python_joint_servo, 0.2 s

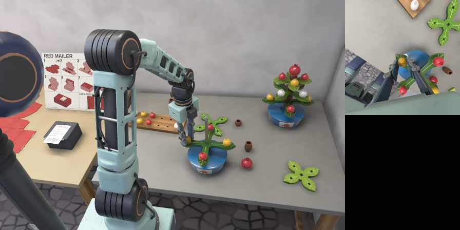R joints 2 16 -12 120 4 44 -71, 421 -91 134, 1 -1 -100, 82 -58 1, 28. Torso joints 287. Base. Camera -312 -261 890, 73 22 -64, 20 -97 -10
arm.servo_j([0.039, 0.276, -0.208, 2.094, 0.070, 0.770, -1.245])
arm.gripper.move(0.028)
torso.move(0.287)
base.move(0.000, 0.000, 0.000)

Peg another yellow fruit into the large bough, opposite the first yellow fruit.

arm.servo_j([0.042, 0.276, -0.206, 2.094, 0.076, 0.769, -1.250])
arm.gripper.move(0.038)
